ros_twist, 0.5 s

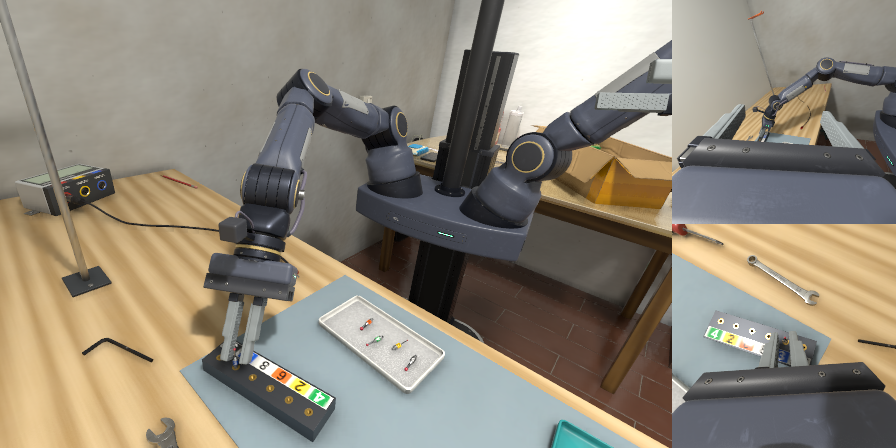R 776 -41 48, 58 26 -77, 41 -91 1, 14. L 457 280 389, 27 -96 -7, -92 -23 -32, 110. Camera 994 224 405, -77 -46 -45, -54 84 7

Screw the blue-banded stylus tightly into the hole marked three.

right_twist: {linear: {x: 0.004, y: -0.005, z: 0.001}, angular: {x: 0.01, y: -0.02, z: 1.05}}
right_gripper: {position: 0.014}
left_twist: {linear: {x: 0.000, y: -0.001, z: 0.000}, angular: {x: 0.00, y: 0.00, z: 0.00}}
left_gripper: {position: 0.110}
